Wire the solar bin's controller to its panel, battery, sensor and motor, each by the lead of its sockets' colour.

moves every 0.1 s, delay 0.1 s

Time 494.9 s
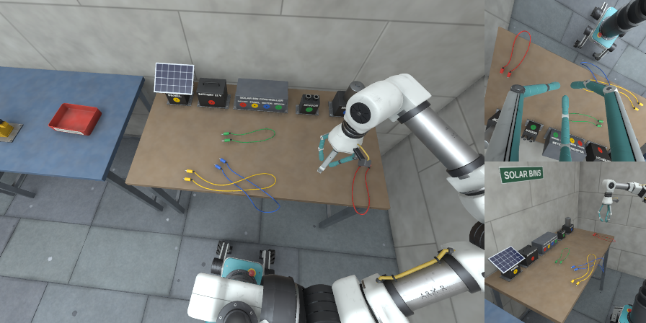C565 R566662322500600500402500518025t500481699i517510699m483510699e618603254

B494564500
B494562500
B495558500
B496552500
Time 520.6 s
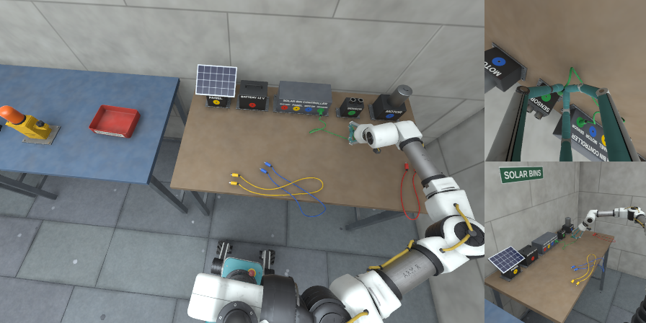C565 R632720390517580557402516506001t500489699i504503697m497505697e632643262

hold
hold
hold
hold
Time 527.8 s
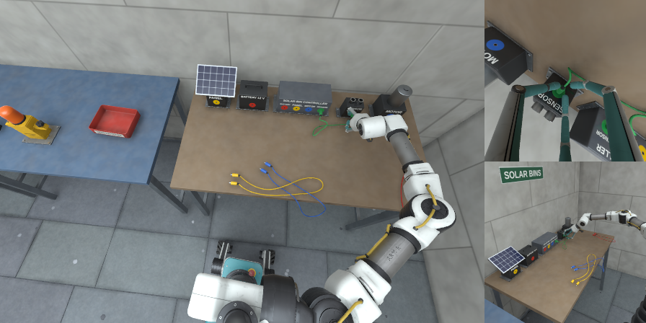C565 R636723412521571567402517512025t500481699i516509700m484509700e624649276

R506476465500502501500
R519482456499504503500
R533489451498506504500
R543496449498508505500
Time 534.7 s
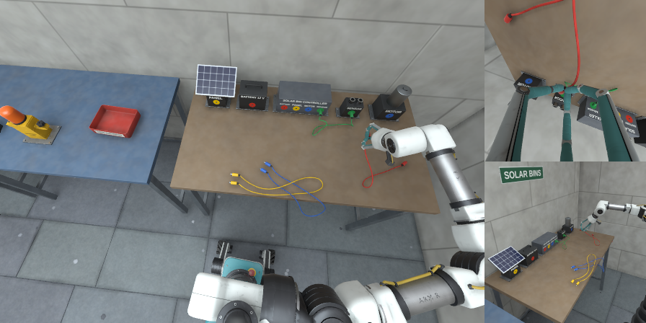C565 R631698370519581556406500533002t500491698i502504697m495508697e639639243

R435510522500494500500
R435513521500495500500
R435516521500495500500
R435518521500495500500
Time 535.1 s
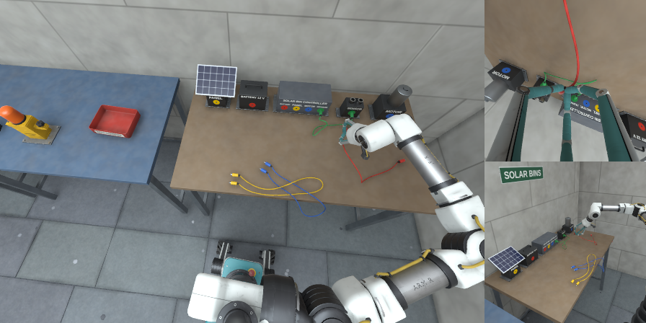C565 R609701377516581556404500527002t500491698i502504697m495508697e634636255

R435519521501495501500e478500541
R436519521501495500500
R436519521500494500500
R436518521500494500500
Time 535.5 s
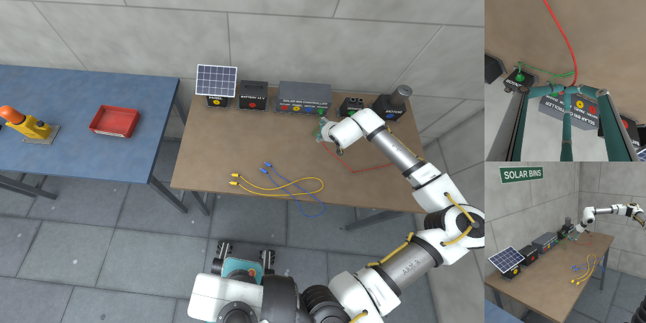C565 R588707384513581557402500522002t500491698i502504697m495508697e627635268

R436519521500495500500e469506541
R437519521501495500500e465504541
R438520522501495500500
R443521524501495500500
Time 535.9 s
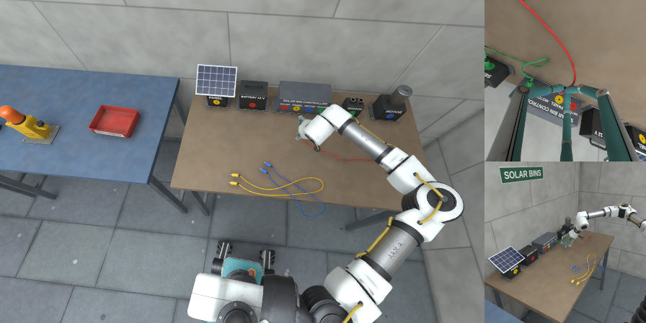C565 R567714391509581558401500516002t500491698i502504697m495508697e617636283

R456522523500496501500
R471520521
R486514514
hold
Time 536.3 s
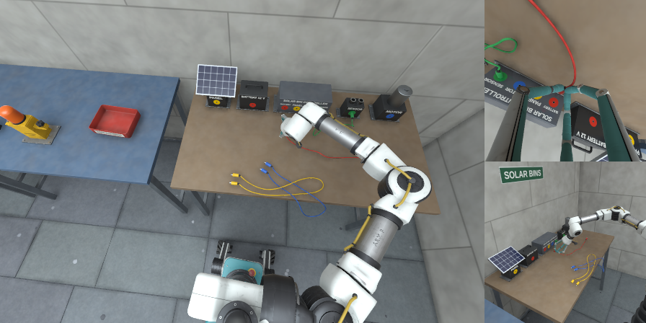C565 R552721399506581558401500511002t500491698i502504697m496508697e606640293

hold
R499499500
hold
hold
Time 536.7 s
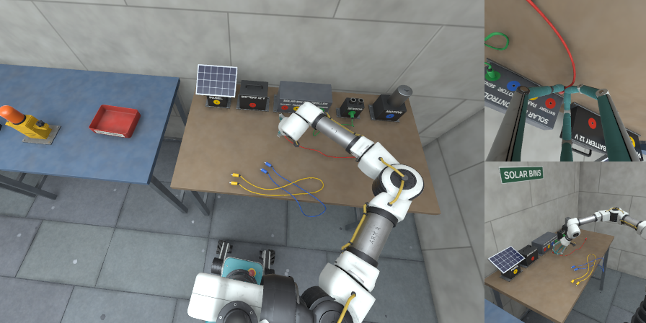C565 R551723401506581558401499511002t500491698i502504697m496508697e605641295

hold
R499498499500500499500
R500498498
hold
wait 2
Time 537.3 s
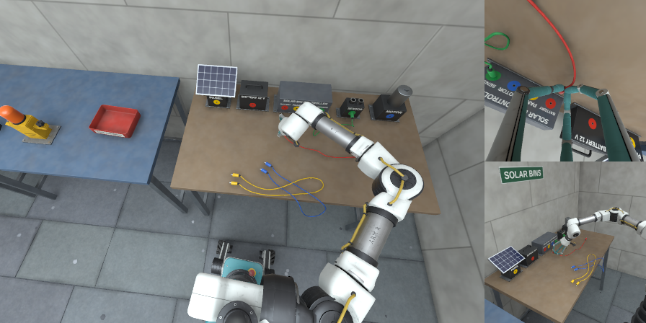C565 R551723401506581558401500511002t500491698i502504697m496508697e605641295

hold
hold
R499499499
R499499500
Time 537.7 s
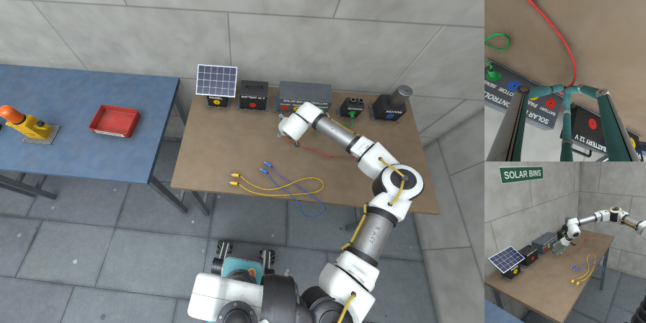C565 R551723401506581558401500511002t500491698i502504697m496508697e605641295

R499500503504500500500
R499500508508501499500
R500501512512501499500
R500502516515501498500
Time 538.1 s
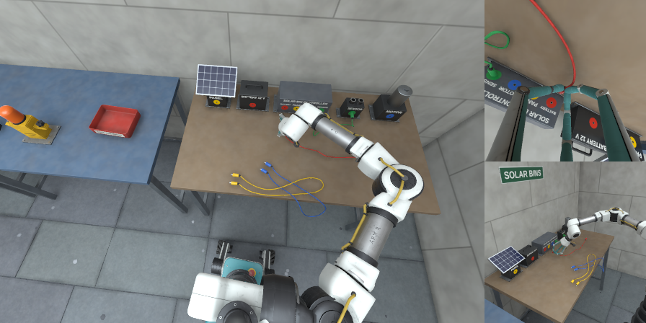C565 R551724403507579561401500511002t500491698i502504697m496508697e605642295

R500502518516501498500
R500502519516502498500
R500501522513501499500e496520505
R500500525509501499500e494520506
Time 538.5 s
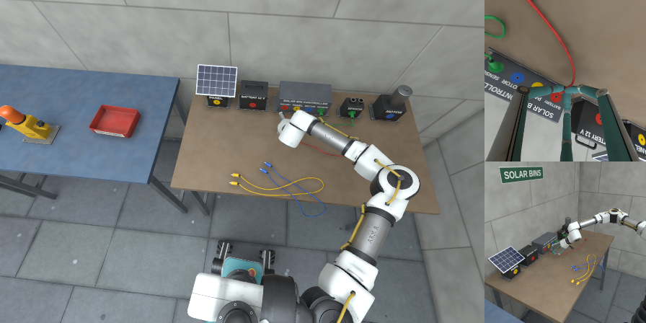C565 R552724408509569572401500512002t500491698i502504697m496508697e604644296

R502499522t500526489
R501498517
R500498511t500521491i472482483m522486488
R499498508501500500500t500520492i474483484m520487489
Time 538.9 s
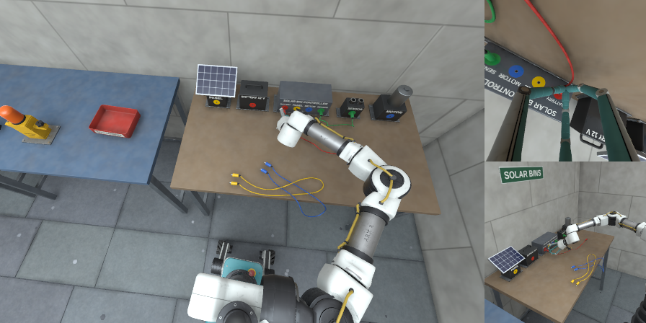C565 R553724417510562578401500513000t500495696i504504698m498502695e602649297

Rt500494503i502499501m493503504
Rt500505499i487490494m507495498
Rt500518493i472483485m521487490
R499499500t500497501i500501500m497502502
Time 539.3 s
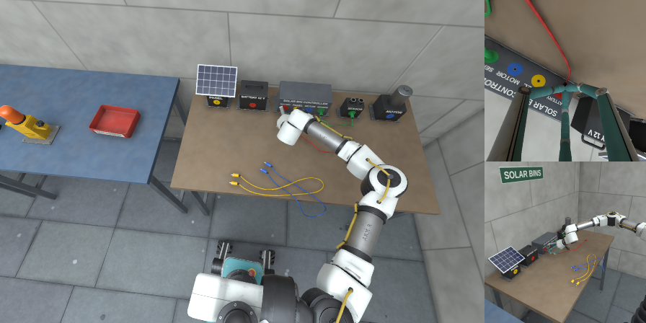C565 R553723419510561579401499513000t500493698i505502699m495502697e601649298

Rt500507498i488494495m509496497
Rt500498502i504503501m497503503
Rm498502502
Ri503502501
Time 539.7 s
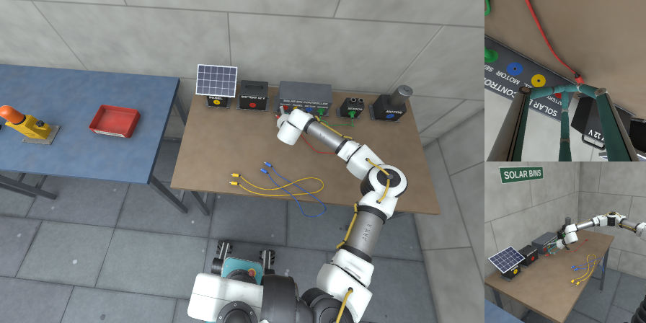C565 R553723419510561579401499513000t500493698i505502699m495502698e601650298

R499499499500499500500t500496500i504502500m496502500
R499499499499496499500t500491500i508505500m492505500
R500498498497492499500t500487500i511507500m488507500
R501497498496488499500t500490500
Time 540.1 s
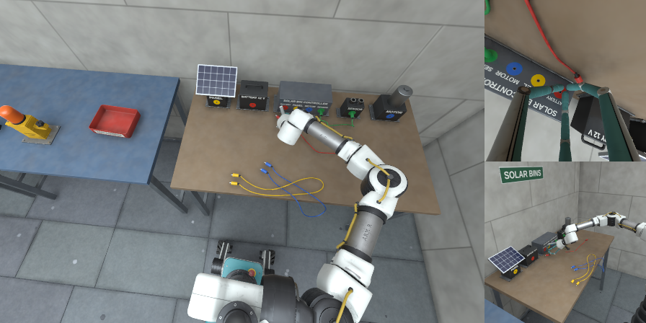C565 R553724419509561578401500512011t500488699i510506699m490506699e601650298

R501497497495485499500i505503500
R501497498495483498500
R501497498494483498500
R500497498494482498500
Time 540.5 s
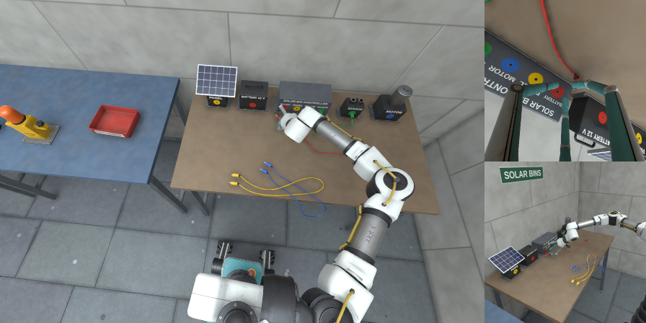C565 R553724419500565576400501499031t500478699i519511699m481511700e605649295

R500497498494482498500
R500498498495482498500
R500497499495482498500
R500497499495482499500
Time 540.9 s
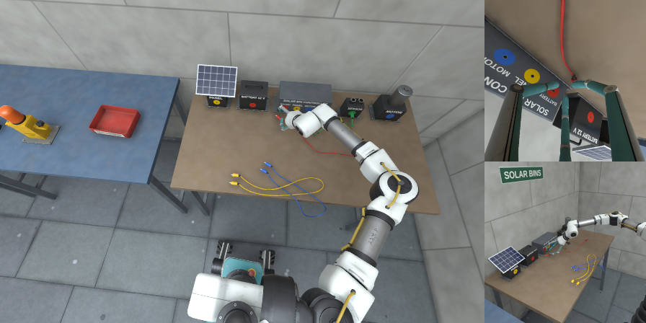C565 R552724418487570570402503479032t500478699i519511699m481511700e607650293

R500497498494482499500
R500498498494482498500
R499498498495482498500
R499498499495482498500
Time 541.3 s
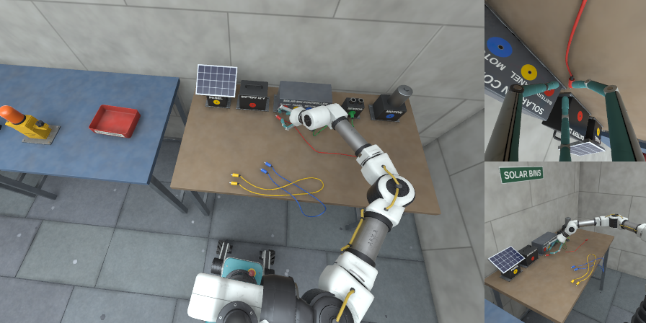C565 R552723417474576560409502458032t500478699i519511699m480511700e608656293

R499497499495483498500
R499498499495485499500
R498498499496488499500
R498498498498492499500
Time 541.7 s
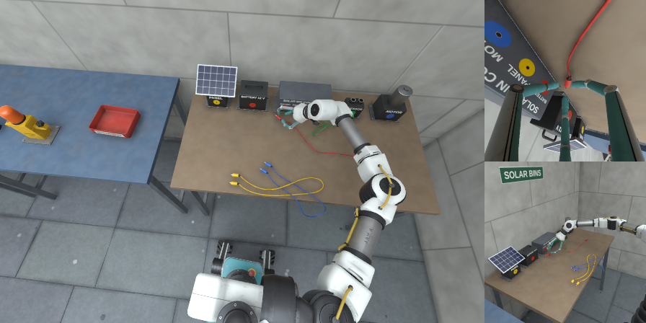C565 R551723417466579550418501443032t500478699i519511699m480511700e604660295

hold
hold
hold
R500499499500500500500
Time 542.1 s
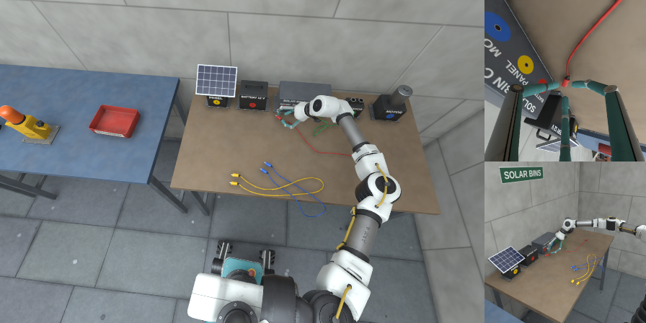C565 R551723416462581545424500435032t500478699i519511699m480511700e602660297

hold
hold
R499499499m501499500
R498502500500497500500t500501500i499499500m502499500
R498506501501494501500t500511497i487492496m514492496
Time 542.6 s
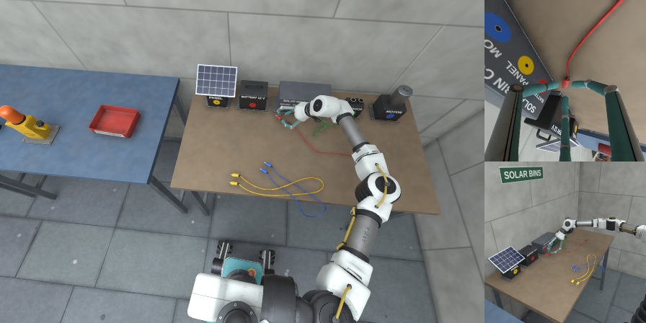C565 R551724416462581545424500435032t500478699i519511699m481511700e602661297

R498512502501490501500t500502500i498499500m502499500
R498516503501487501500t500507498i492495497m509495497
R498519502501489501500t500496502i505503502m495503502
R498518502t500498501m496502501
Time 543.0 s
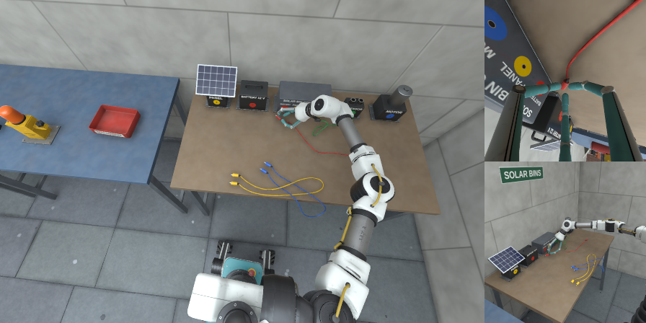C565 R550727417457580542430500428018t500483698i513508698m487507698e599665298

R498516500501497500500
R499511499
R498509498
R498508499i507501503
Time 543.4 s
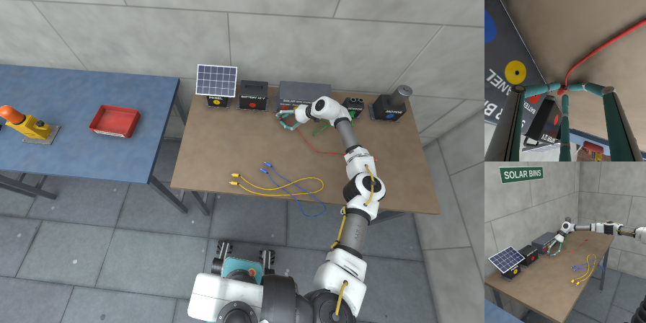C565 R550732418454579540435500424021t500481699i511509697m484509699e597668300

Rt500505500i503499503m504498500
Rt500510500i504499503m509495500
Rt500505500i504499503
Rt500501500i503498503m499500500
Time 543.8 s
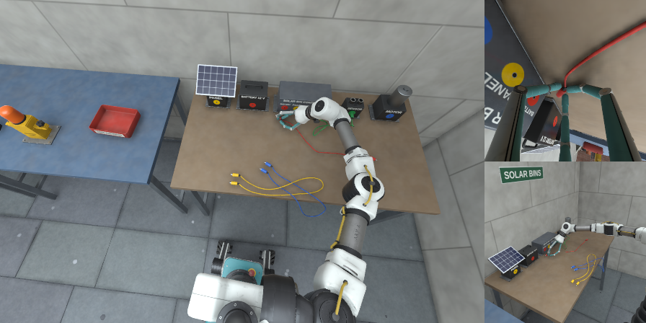C565 R550733418454579540435500424012t500486700i505507696m487508699e596669300

Rt500499500
Rt500509497i497495499m512492495
Rt500527488i477483486m535480482
Rt500543478i459473470m551470467
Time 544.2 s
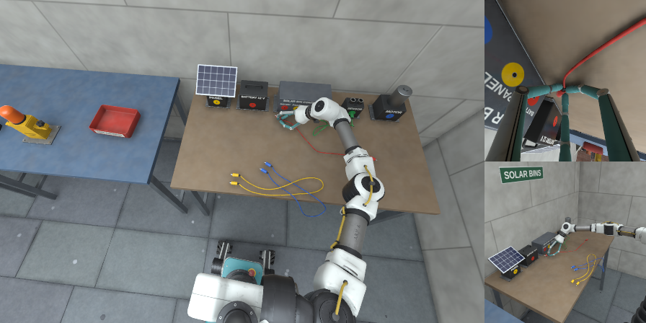C565 R550733418454579540435500424009t500487699i503505697m489507699e596669300

Rt500545475i455471465m551468462
R498502498t500543477i456472466m548468463
Ri457472467m547469464
hold
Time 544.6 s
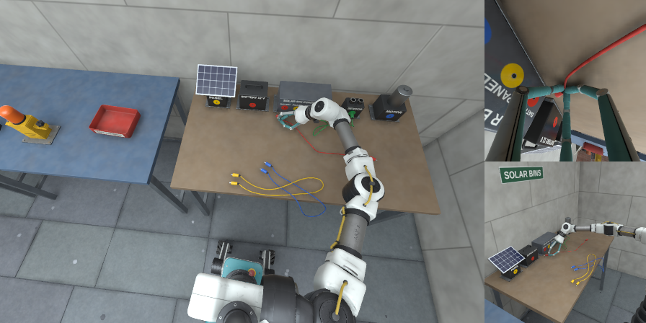C565 R550733418454579540435500424000t500491697i502504696m497506697e596669300

Ri456472466m548469463
hold
R498500497
R497493492
R497484486
R497473480500501500500
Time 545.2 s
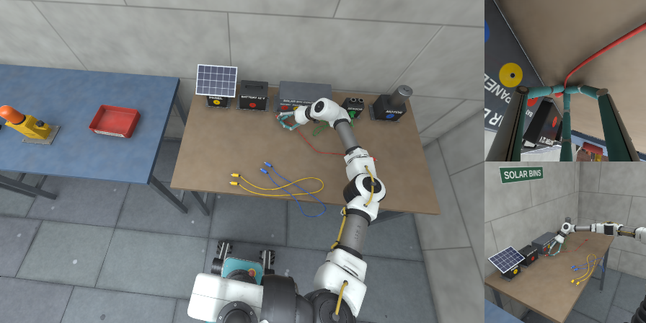C565 R550733416454580539435500424000t500491697i502504696m497506697e597669299

R497466476500502500500t500536482i463476474m541472471
R496468474499506500500t500529487i470480481m534476478e528477482
R496473476499511500500
R497483481499515500500t500530487
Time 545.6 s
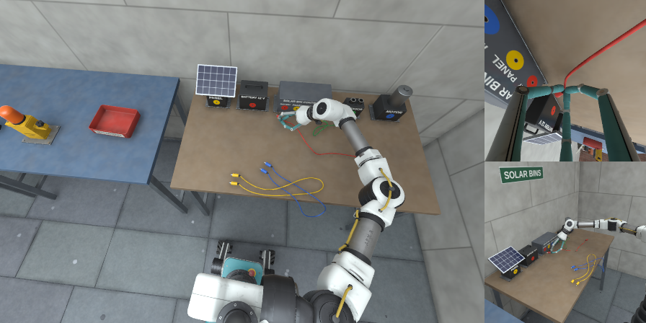C565 R549723409456580541432500427001t500491697i502504696m496506697e606663294

R497492486499518500500
R497498490499519500500
R497500493499519500500t500532485i467478478m537475476
R497500494500519500500t500530487i470480481m534477479
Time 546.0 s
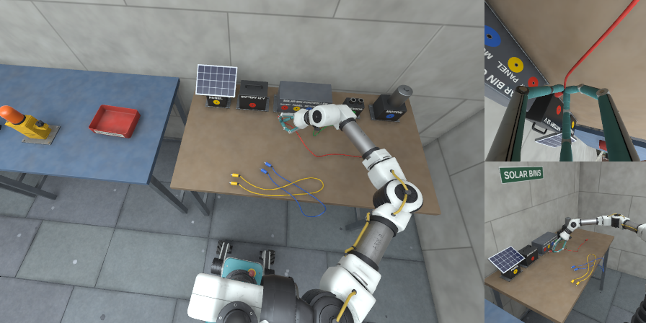C565 R549720405465580549418500442001t500491697i502504696m496506697e612656289

R497501493500519500500
R497502493499519500500
R497502493499520500500
R497502494499520499500t500534484i465477477m538474474
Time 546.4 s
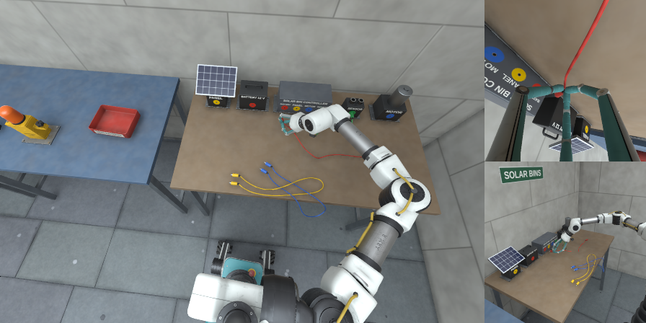C565 R550721404476580555408499461001t500491697i502504696m497506697e613650288

R497501494499520499500t500531486i468479479m536476477
R497501494499520499500i469479480m534476478
R497501494499520500500t500533484i466478477m538474474
R497501495500520500500t500529487i471480481m533477479
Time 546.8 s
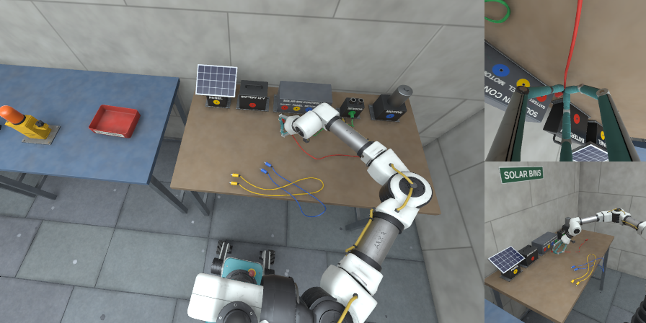C565 R550722403488581558402500480001t500491697i502504696m496506697e610644290

R498501495500519500500e486490510
R497500496500517499500i470480481e486489509
R498500496500514499500t500530487
R498500497499510499500
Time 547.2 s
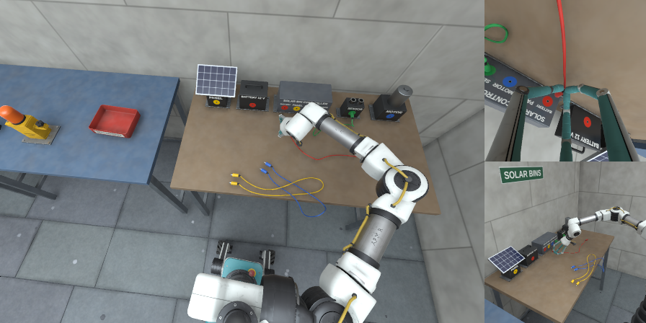C565 R550723401502581559400500504001t500491697i502504696m496506697e606640293

hold
R499498499500502500500
hold
Rt500529487
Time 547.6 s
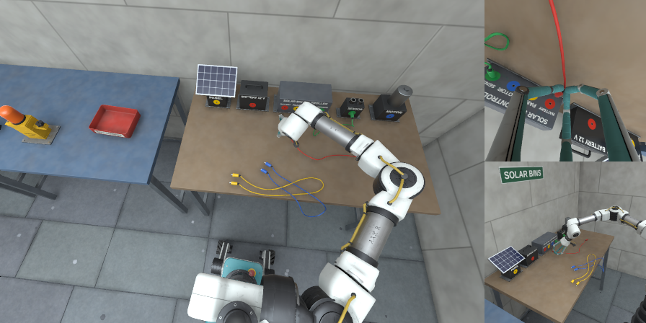C565 R551723401506581558401500511001t500491697i502504696m496506697e604639295

hold
R500499505499498500500
R501499514498496500500
R503498525496493500500
